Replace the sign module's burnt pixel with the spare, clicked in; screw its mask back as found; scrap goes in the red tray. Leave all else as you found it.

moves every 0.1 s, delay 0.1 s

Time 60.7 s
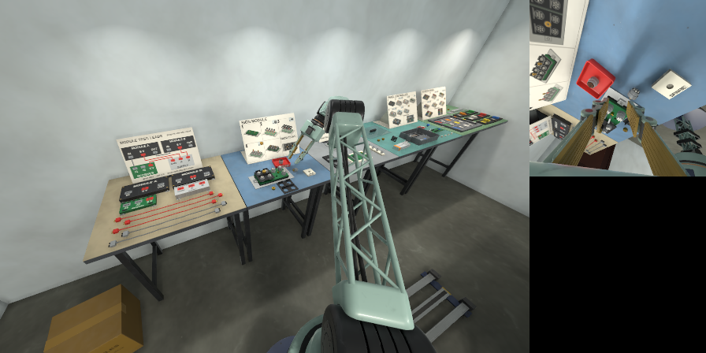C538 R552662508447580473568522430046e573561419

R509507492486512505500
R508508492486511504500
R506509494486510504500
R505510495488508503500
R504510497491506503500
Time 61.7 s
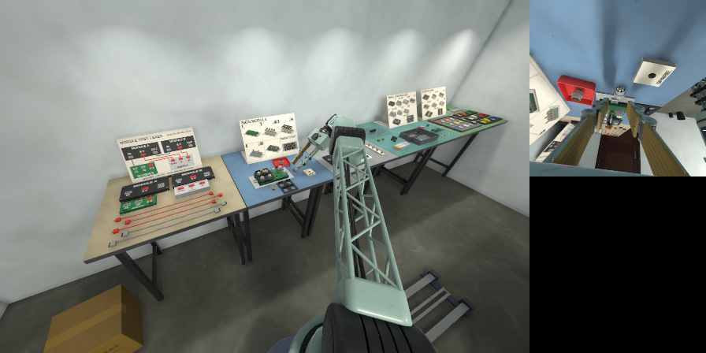C538 R557668503433565466545500411046e584587421

hold
R500506499
R501512498
R501516499
R501515500
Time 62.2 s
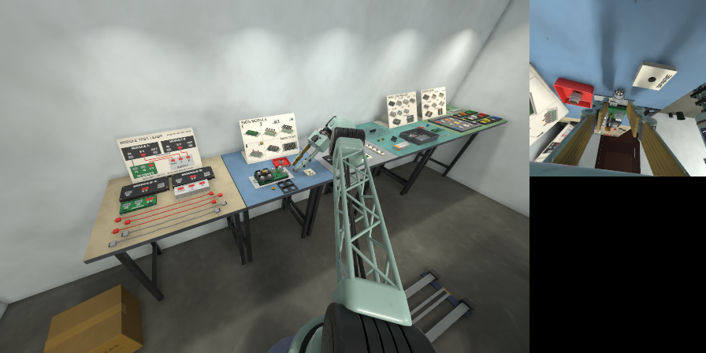C538 R557671503432565465546500411046e585588421

R500513500
R500510500
R500506500
R500504500
R500502500
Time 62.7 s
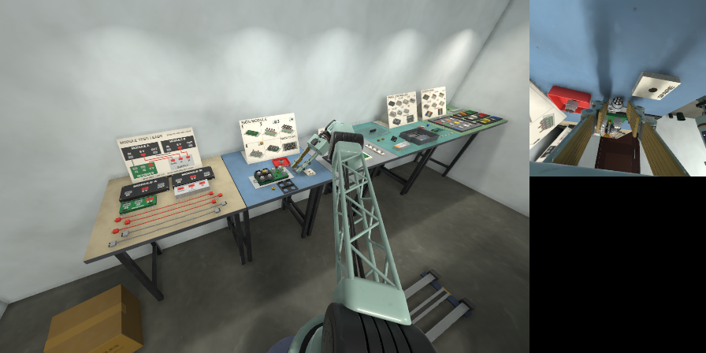C538 R557677503432565465546500411046e585593421

hold
hold
R500499501500500500460
R500500501500500500460
R500500500500500500460
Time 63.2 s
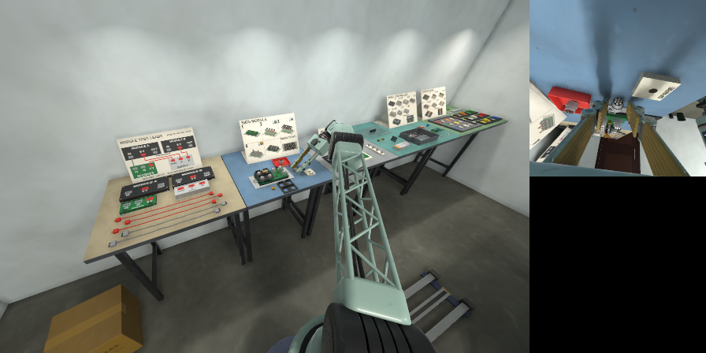C538 R557677503432565465546500411046e585594421

R500500499500500500460
R500500500500500500468
hold
hold
hold
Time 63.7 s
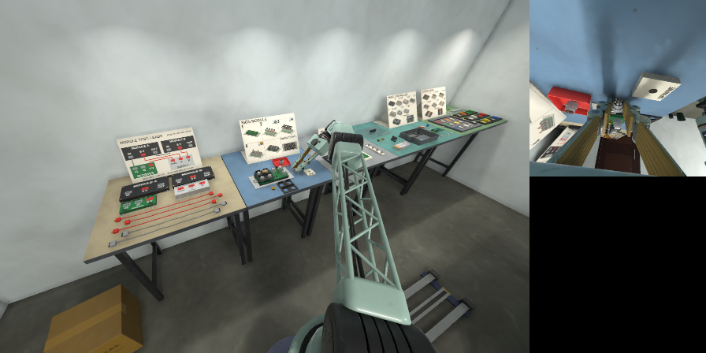C538 R557677503432565465546500411028e585594421

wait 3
R500495500500500499500
R500491500501500498500
R500488499503500494500
R500490498505500490500
R500490496507500486500
R500490495508500484500
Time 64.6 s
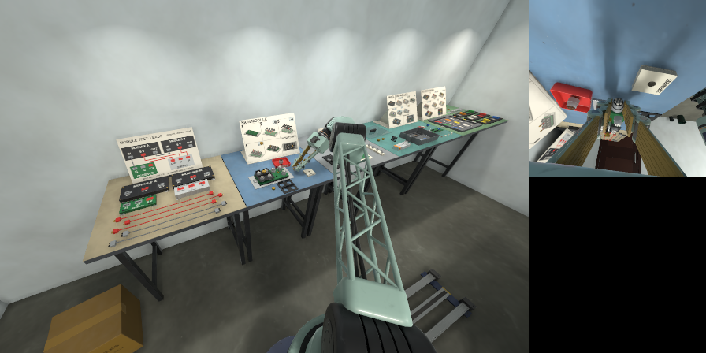C538 R557674502436569468545500411028e583580420

R500490494509500482500
R501490494509499480500
R501491492509499480500
R501492492509499480500
R501494491509500480500
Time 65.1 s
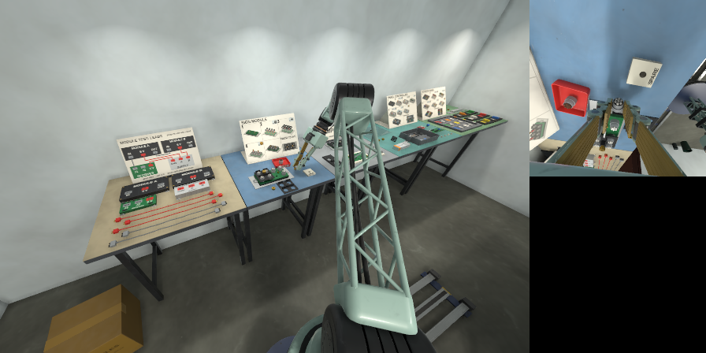C538 R557670499457588479545501411028e573543413

R500494492509500480500
R500495491509499481500
R500496491508499481500
R501497491508500481500
R500498491508500481500
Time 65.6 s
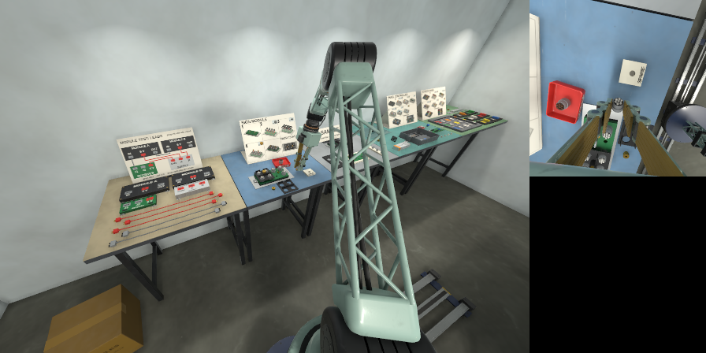C538 R557667494486599494545501411028e559518402

R500499491508500481500
R500500491508500481500
R499501491508500481500
R499501492509500481500
R500502492508500482500
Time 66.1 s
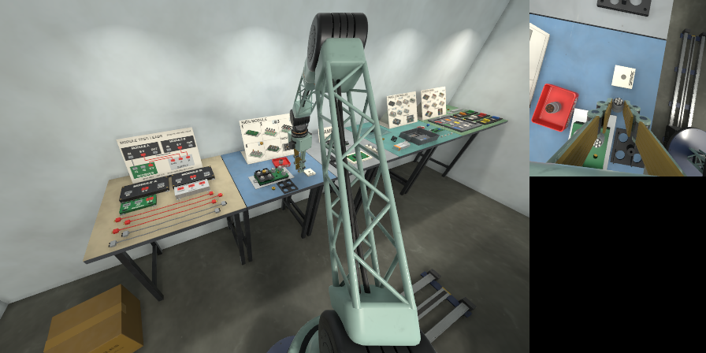C538 R557667489516598509545501411028e544505394

R500503492508501482500
R500503492508501483500
R499505493508501483500
R500506494508500482500
R500507494508500481500
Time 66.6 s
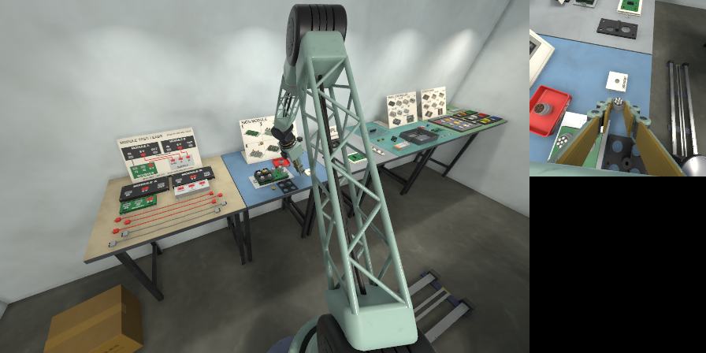C538 R557669484542588522545501411028e530502392

R500508494509501481500
R500509495509501482500
R500509498508501484500
R500508499506501487500
R500506500505500491500
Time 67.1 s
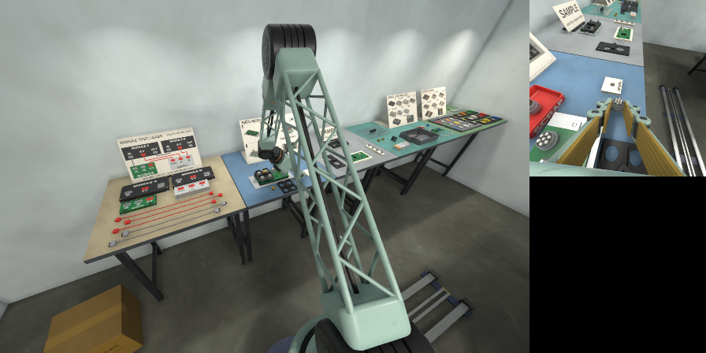C538 R557673481565569533546500411028e515512396

R499505500503500494500
R499503500502500496500
hold
hold
hold
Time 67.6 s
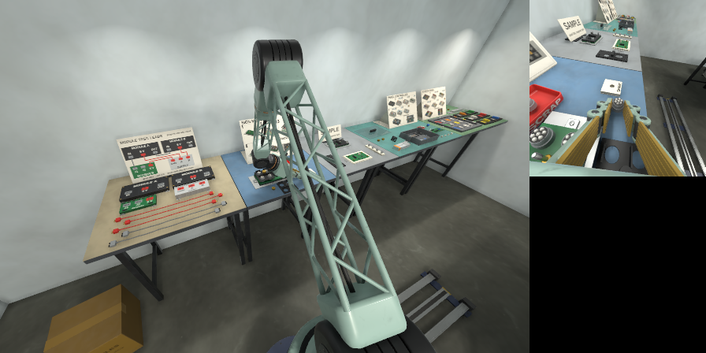C538 R557675481571560536545500411028e510518399

R500503500
R501506500
R500506500
R500504500
R500502500
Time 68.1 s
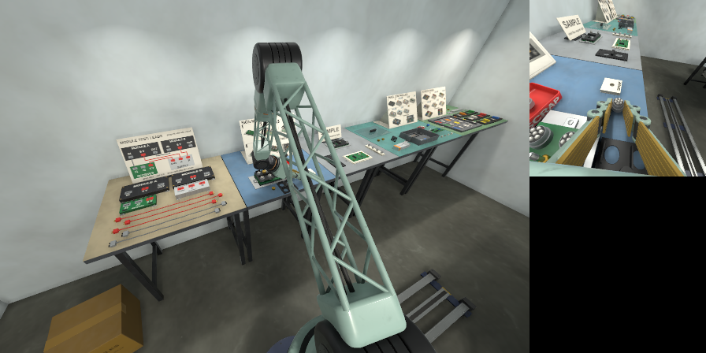C538 R557677481571560536545500411028e509520400

R500502500
R500501500
hold
hold
R500501500500500500516
hold
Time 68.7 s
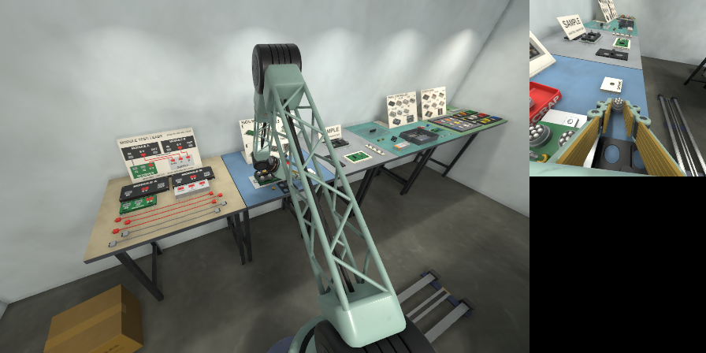C538 R557677481571560536545500411028e509520401

hold
hold
hold
hold
R500498501500500502500
R500496501499500503500
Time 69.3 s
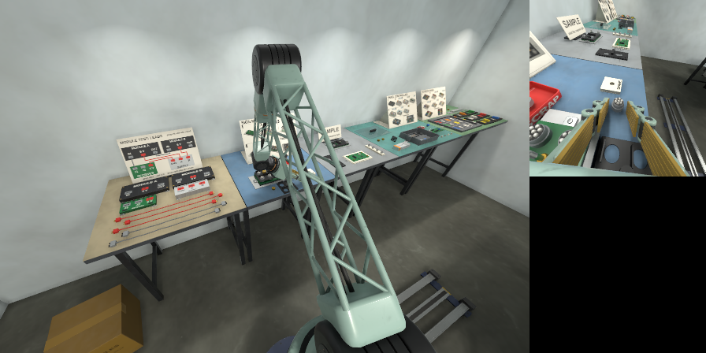C538 R557678481571560536545500411044e509520401

R501493500497500506500
R502491500494500510500
R503489500492500514500
R502488502491500517500
R502490502491500518500
